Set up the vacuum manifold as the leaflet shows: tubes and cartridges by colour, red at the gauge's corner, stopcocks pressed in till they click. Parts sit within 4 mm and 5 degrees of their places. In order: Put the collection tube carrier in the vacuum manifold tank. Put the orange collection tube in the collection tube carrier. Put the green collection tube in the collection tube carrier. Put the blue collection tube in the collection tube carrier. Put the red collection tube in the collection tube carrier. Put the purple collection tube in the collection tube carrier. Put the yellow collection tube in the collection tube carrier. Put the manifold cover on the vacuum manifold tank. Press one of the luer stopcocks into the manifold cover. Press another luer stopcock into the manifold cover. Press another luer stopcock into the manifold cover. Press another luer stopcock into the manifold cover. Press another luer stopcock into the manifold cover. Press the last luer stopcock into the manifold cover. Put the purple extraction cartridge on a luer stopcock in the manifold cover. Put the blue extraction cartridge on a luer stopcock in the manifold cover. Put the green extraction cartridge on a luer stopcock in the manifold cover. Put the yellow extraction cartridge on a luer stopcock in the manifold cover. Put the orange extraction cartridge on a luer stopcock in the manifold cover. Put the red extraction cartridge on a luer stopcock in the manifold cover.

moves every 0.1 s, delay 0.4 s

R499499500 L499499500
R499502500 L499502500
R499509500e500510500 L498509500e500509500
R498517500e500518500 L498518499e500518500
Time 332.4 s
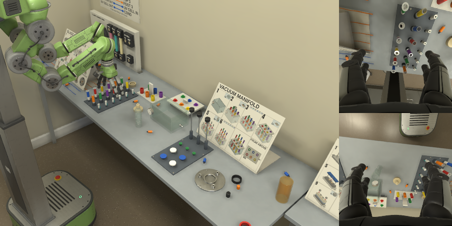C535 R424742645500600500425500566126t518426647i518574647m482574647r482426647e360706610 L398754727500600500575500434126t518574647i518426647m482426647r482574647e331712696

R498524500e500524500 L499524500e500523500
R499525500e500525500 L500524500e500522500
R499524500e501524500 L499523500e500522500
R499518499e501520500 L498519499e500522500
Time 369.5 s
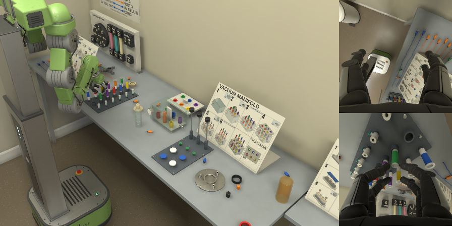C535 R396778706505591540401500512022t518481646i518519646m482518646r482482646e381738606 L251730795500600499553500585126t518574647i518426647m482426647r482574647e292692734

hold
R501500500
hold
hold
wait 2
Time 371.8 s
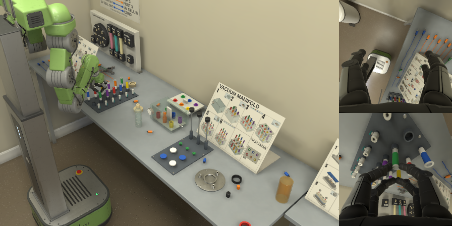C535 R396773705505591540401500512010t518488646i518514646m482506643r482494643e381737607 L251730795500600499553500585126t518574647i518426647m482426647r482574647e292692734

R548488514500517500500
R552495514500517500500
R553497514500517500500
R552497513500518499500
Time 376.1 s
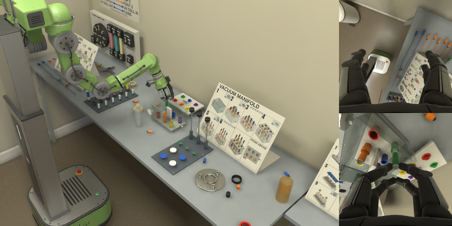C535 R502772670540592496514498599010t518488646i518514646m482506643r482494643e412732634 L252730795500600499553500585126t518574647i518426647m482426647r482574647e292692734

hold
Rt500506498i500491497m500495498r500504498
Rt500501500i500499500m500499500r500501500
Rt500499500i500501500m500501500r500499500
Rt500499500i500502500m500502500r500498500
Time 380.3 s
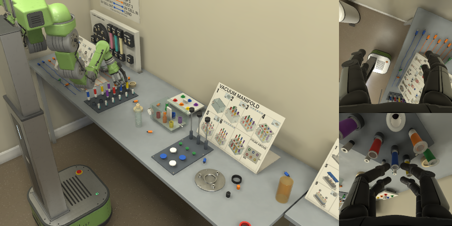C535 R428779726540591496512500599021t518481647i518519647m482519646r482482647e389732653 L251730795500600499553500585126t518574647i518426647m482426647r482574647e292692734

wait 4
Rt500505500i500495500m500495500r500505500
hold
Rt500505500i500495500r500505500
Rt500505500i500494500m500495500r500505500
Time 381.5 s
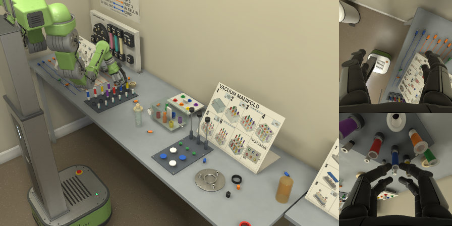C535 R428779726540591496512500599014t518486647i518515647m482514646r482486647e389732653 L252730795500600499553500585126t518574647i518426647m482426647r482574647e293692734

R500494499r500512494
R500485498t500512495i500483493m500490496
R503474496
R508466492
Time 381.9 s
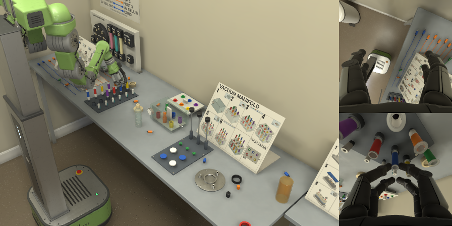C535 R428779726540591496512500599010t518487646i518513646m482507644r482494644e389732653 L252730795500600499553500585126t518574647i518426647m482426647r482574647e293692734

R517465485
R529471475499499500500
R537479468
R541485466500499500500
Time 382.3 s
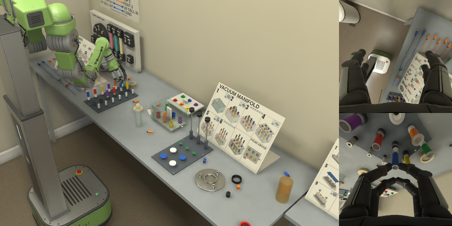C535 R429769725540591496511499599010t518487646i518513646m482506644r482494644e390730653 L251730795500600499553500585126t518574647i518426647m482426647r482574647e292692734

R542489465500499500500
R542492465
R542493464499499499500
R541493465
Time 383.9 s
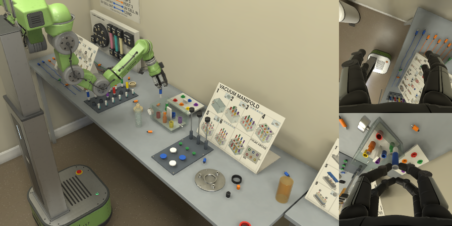C535 R497752671540592498505500600010t518487646i518513646m482506644r482494644e414728635 L252730795500600499553500585126t518574647i518426647m482426647r482574647e292692734

R507528492
R501521497
R499512500
R499505500
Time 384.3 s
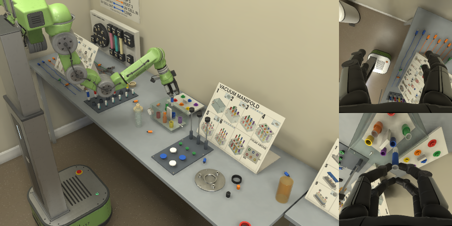C535 R511761660540592499503500600010t518487646i518513646m482506644r482494644e419729632 L252730795500600499553500585126t518574647i518426647m482426647r482574647e292692734

hold
hold
hold
hold
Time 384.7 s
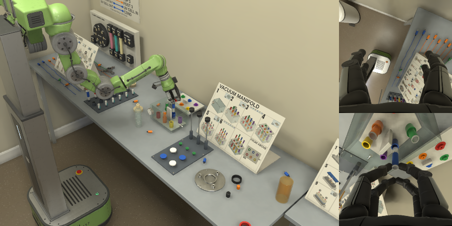C535 R511767660541591499503500600010t518487646i518513646m482506644r482494644e418730631 L251730795500600499553500585126t518574647i518426647m482426647r482574647e292692734

hold
R500500498
R500501497
R499504497
R499507498
R500510499
R500512499
R500512499
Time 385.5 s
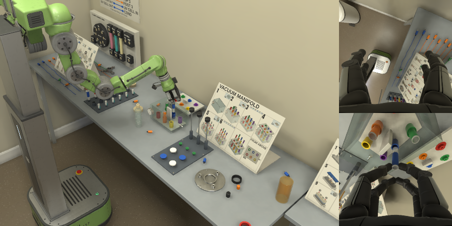C535 R511768659541591499503500600010t518487646i518513646m482506644r482494644e417731631 L252730795500600499553500585126t518574647i518426647m482426647r482574647e292692734

R500511499
R500506499
hold
Rt500513495i499484494
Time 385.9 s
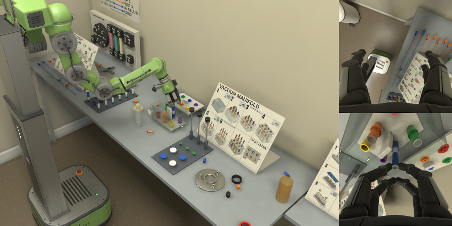C535 R511772659541591499503500600010t518487646i518513646m482506644r482494644e416732631 L252730795500600499553500585126t518574647i518426647m482426647r482574647e292692734

hold
Rt500509496i500488496m500493497r500507497
Rt500503499i500495498m500498499r500502499
Rt500499500i500500499m500501500r500499500
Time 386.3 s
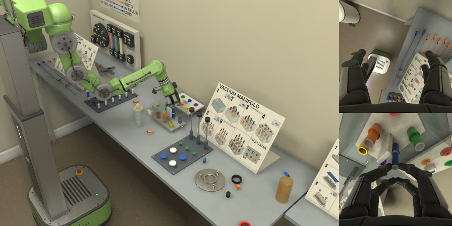C535 R511775659541591499503500600010t518487646i518513646m482506644r482494644e416732630 L252730795500600499553500585126t518574647i518426647m482426647r482574647e292692734

Rt500498500i500501499r500499500
Rt500498500i500501500m500502500r500498500
Rt500497500i500502500m500502500r500498500
Rt500496500i500503500m500504500r500496500
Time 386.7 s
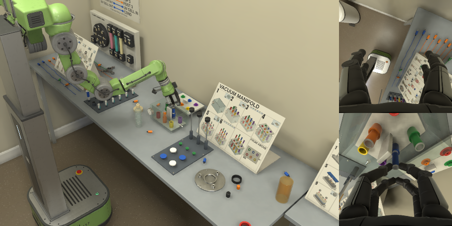C535 R511775659541591499503500600011t518487647i518514647m482506644r482494644e416732630 L252730795500600499553500585126t518574647i518426647m482426647r482574647e292692734

Rm500505501r500495501
Rm500507502r500493502
Rm500507502r500493502
R499498498
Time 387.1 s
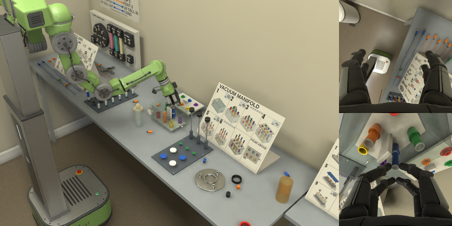C535 R511775659541591499503500600015t518484647i518516646m482508644r482492644e416732630 L252730795500600499553500585126t518574647i518426647m482426647r482574647e292692734

R499490499m500504501
R496481501500500501500r500498501
R482478511500499504500
R467483521500499507500
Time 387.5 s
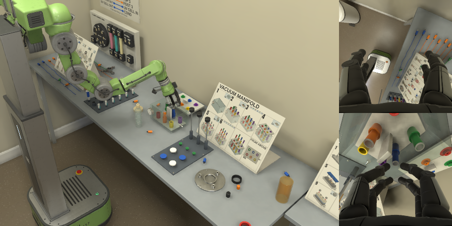C535 R511774659541591499503500600021t518481647i518518646m482514645r482485646e416732630 L252730795500600499553500585126t518574647i518426647m482426647r482574647e292692734

R458491527500500508500r500499500
R455498529501500508500
R454502529501500509500
R454503529500500509500
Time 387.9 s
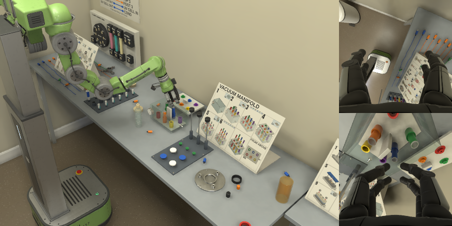C535 R506767662538593499503500600021t518481647i518518646m482518646r482482647e415731632 L252730795500600499553500585126t518574647i518426647m482426647r482574647e292692734

R454504529500499509500
R454504529501499508500
R453504529501500508500
R453503530500500508500
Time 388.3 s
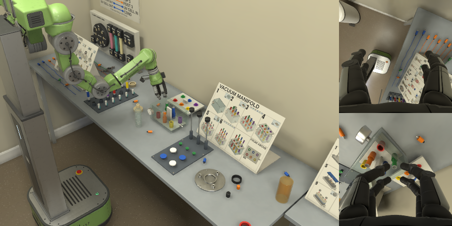C535 R487766675527596499503500600021t518481647i518518646m482518646r482481647e409731635 L251730795500600499553500585126t518574647i518426647m482426647r482574647e292692734

R454503529500500509500
R454503529501499509500
R454503529501499508500
R454504529500500508500
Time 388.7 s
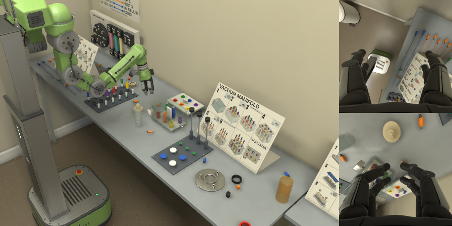C535 R470768686518598500502500600021t518481647i518518646m482518646r482481647e405732637 L252730795500600499553500585126t518574647i518426647m482426647r482574647e292692734

R454503529501500508500
R455503529501500509500
R455506529501500509500e495496513
R457510527501500509500
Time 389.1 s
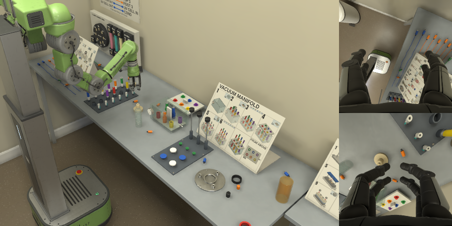C535 R450769698507600500501500600021t518481647i518518646m482518646r482481647e401731640 L252730795500600499553500585126t518574647i518426647m482426647r482574647e292692734

R466516520501499507500
R478520513501499505500
R489519506
R496515501
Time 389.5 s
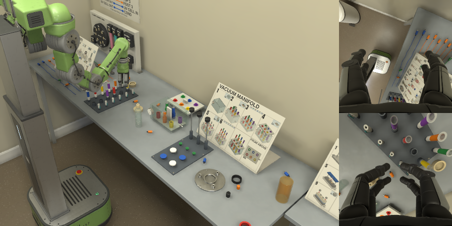C535 R428772713494600500502500600021t518481647i518518646m482518646r482481647e398730647 L252730795500600499553500585126t518574647i518426647m482426647r482574647e292691734

R500508499
hold
hold
hold
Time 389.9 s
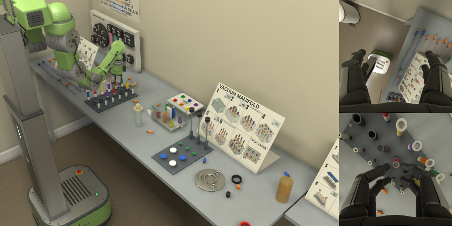C535 R419780718488599500501500600021t518481647i518518646m482518646r482481647e397732648 L252730795500600499553500585126t518574647i518426647m482426647r482574647e293691734

hold
hold
hold
hold
hold
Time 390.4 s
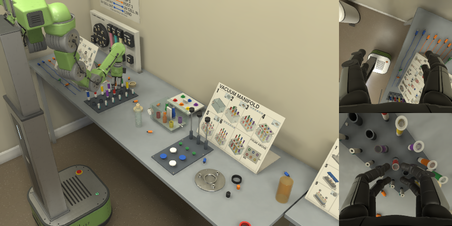C535 R419781718488599500501500600021t518481647i518518646m482518646r482481647e397732648 L251730795500600499553500585126t518574647i518426647m482426647r482574647e292691734

R500500498
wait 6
R500499499t500506500i500496500m500496500r500505500
hold
Ri500496500m500496500r500505500
Rt500505500i500495500m500496500r500505500
Rt500501500i500501500m500496501r500505500
Rm500496501
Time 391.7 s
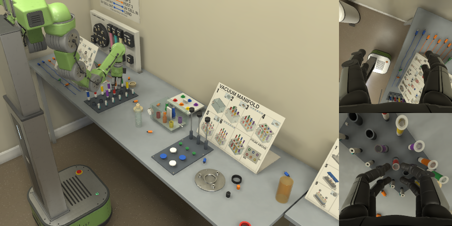C535 R419781718488599500501500600015t518485647i518516646m482516646r482484647e397732648 L252730795500600499553500585126t518574647i518426647m482426647r482574647e292691734

Rt500505497i500493497m500496498r500505497
R500498499t500510496i500485495m500491495r500510495
R500490499t500513494i500480492m500486492r500514492
R500479499i500482493m500489495r500511495
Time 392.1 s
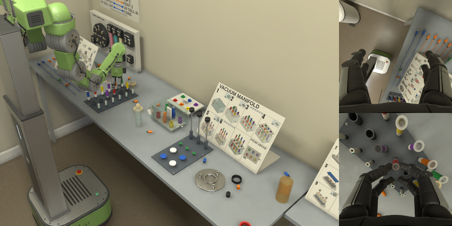C535 R419781718488599500501500600014t518486647i518517647m482512647r482489647e397732648 L252730795500600499553500585126t518574647i518426647m482426647r482574647e292691734

R504468495
R511464489t500512495
R524472479
R536482469
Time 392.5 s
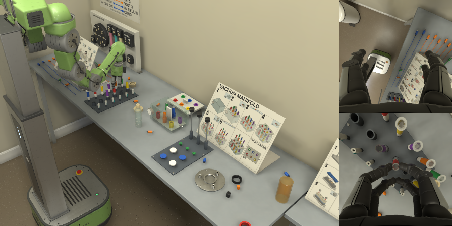C535 R419778718488599500501500600010t518488646i518514646m482507644r482495643e397732648 L252730795500600499553500585126t518574647i518426647m482426647r482574647e292691734

R542489463499501500500
R543490463
R542490463
R542490464
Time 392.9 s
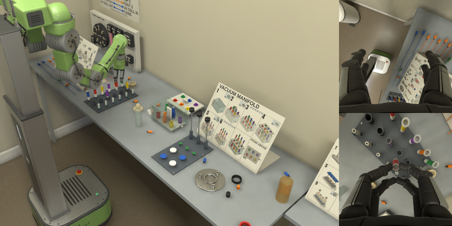C535 R429765710488599501501499600010t518488646i518514646m482506644r482495644e400726646 L251730795500600499553500585126t518574647i518426647m482426647r482574647e292691734

R542490464
R542490463
R542490463500501500500
R542491463
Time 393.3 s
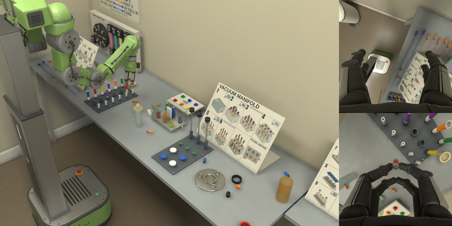C535 R447761695488599501502499600010t518488646i518514646m482506644r482495644e405721641 L252730795500600499553500585126t518574647i518426647m482426647r482574647e292691734

R543490463
R542490464499500499500
R542489464
R541493465
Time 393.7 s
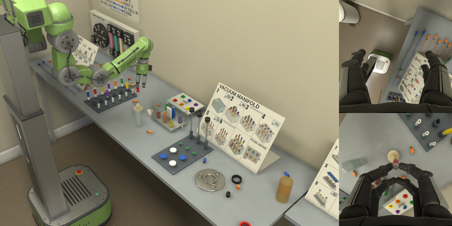C535 R463758682487599501502499600010t518488646i518514646m482506644r482495644e410717638 L251730795500600499553500585126t518574647i518426647m482426647r482574647e292691734

R535505469
R527520476
R514531486
R505534495500501499500
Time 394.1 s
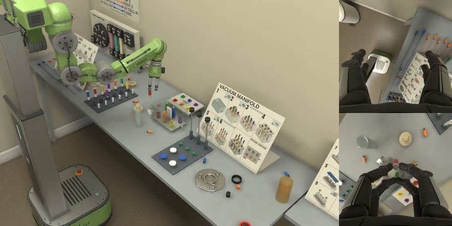C535 R483753666487599501502500600010t518488646i518514646m482506644r482495644e423710635 L252730795500600499553500585126t518574647i518426647m482426647r482574647e292691734

R499527499
R498518500
hold
R499503499
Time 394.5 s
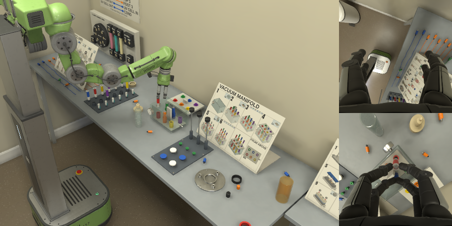C535 R491763660487599500502500600010t518488646i518514646m482506644r482495644e428714633 L252730795500600499553500585126t518574647i518426647m482426647r482574647e292691734

R500500499
hold
hold
hold
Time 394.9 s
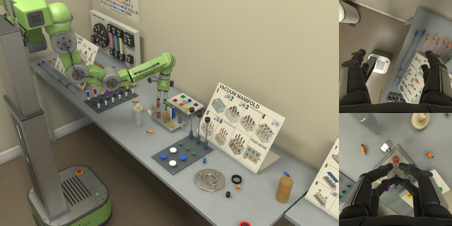C535 R491769660488599500503500600010t518488646i518514646m482506644r482495644e427719633 L251730795500600499553500585126t518574647i518426647m482426647r482574647e292691734

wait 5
R500503499
R500507499
R500511499
R500512499
R500513499
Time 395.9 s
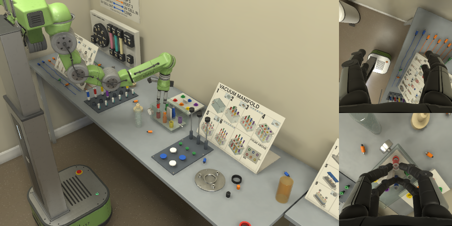C535 R491769660488599500503500600010t518488646i518514646m482506644r482495644e427719633 L252730795500600499553500585126t518574647i518426647m482426647r482574647e292691734

R499511499
R499506499
hold
R500500499
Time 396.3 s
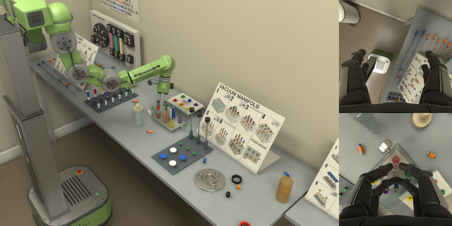C535 R491774660488599500503500600010t518488646i518514646m482506644r482495644e427721633 L252730795500600499553500585126t518574647i518426647m482426647r482574647e292691734

hold
Rt500508497i500487495m500493497r500507497
Rt500503499i500495499m500498499r500502499
Rt500499500i500501500m500501500r500499500
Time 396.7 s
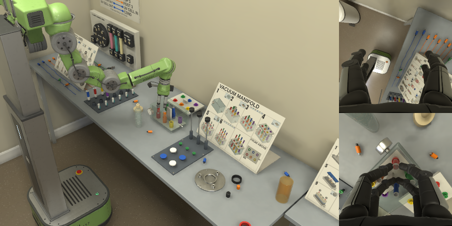C535 R490777660488599500503500600010t518488646i518514646m482506644r482495644e426722633 L252730795500600499553500585126t518574647i518426647m482426647r482574647e292691734

Rt500499500i500501500m500501500r500499500
Rt500498500i500502500m500502500r500498500
Rt500498500i500502500m500502500r500498500
Rt500495499i500505499m500506500r500493500
Rt500496500i500504500m500507502r500492502
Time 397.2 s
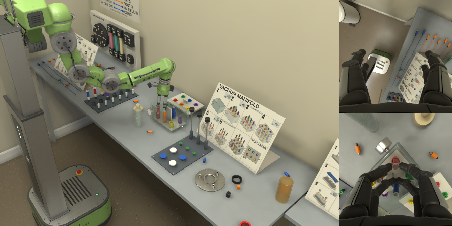C535 R491777660488599500503500600013t518487647i518516647m482508644r482494644e426722633 L252730795500600499553500585126t518574647i518426647m482426647r482574647e292691734

Ri500501500m500508502r500491502
hold
R500498498r500496501
R499490499m500502500
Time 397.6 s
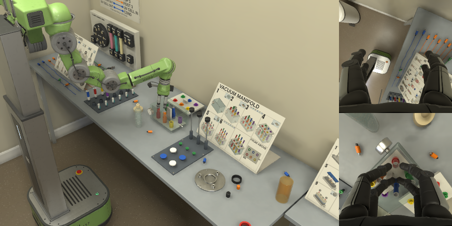C535 R490777660488599500503500600019t518483646i518519646m482511644r482490644e426722633 L252730795500600499553500585126t518574647i518426647m482426647r482574647e292691734

R497483502500498499500
R490480513501495497500m500501500
R482482525501493495500
R477488531501489493500
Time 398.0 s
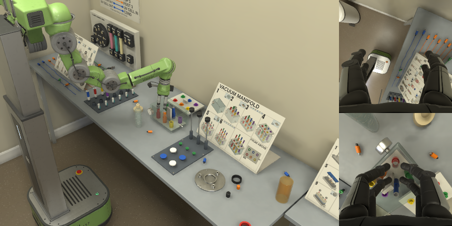C535 R490776660488599500503500600021t518481647i518519647m482517646r482483646e426722633 L252730795500600499553500585126t518574647i518426647m482426647r482574647e292691734

R475493532502486492500
R473497535503485491500
R471498538503486490500
R468500539503485490500
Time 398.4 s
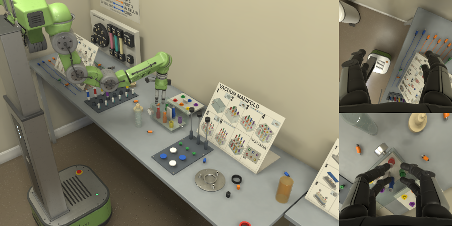C535 R486769667493600501495499600021t518481647i518519647m482518646r482482646e420722635 L252730795500600499553500585126t518574647i518426647m482426647r482574647e292691734

R466501538503485491500
R462501535503485491500
R459500532503485490500
R457501528505485491500
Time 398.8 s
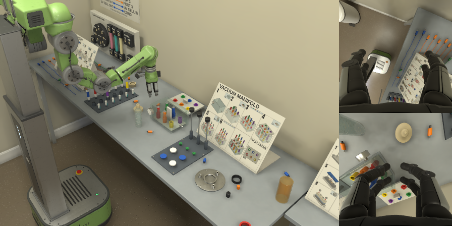C535 R474767683507600504474498597021t518481647i518519647m482518646r482482646e409728637 L252730795500600499553500585126t518574647i518426647m482426647r482574647e292691734

R455501524506485492500
R453501519507485493500
R451501516507485493500
R449501512508485493500
